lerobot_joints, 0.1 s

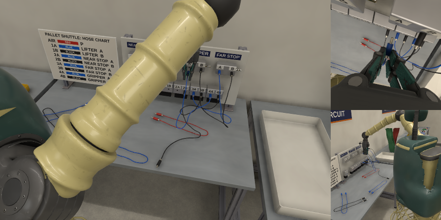R joints 127 13 33 84 -41 -55 11, 863 -80 1058, 5 3 -100, 43 -90 -1, 12. Torso joints 688. Base. Camera 3 -553 1665, 62 43 -65, 59 -81 3
{"j1.pos": 127.0, "j2.pos": 13.2, "j3.pos": 33.3, "j4.pos": 83.9, "j5.pos": -41.1, "j6.pos": -54.6, "j7.pos": 11.3, "grip.pos": 11, "t1.pos": 687.5, "forward.pos": 0.0, "left.pos": 0.0, "turn_left.pos": 0.0}

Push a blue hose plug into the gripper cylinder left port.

{"j1.pos": 126.9, "j2.pos": 13.0, "j3.pos": 33.3, "j4.pos": 83.6, "j5.pos": -41.1, "j6.pos": -54.4, "j7.pos": 11.2, "grip.pos": 0, "t1.pos": 687.6, "forward.pos": 0.0, "left.pos": 0.0, "turn_left.pos": 0.0}
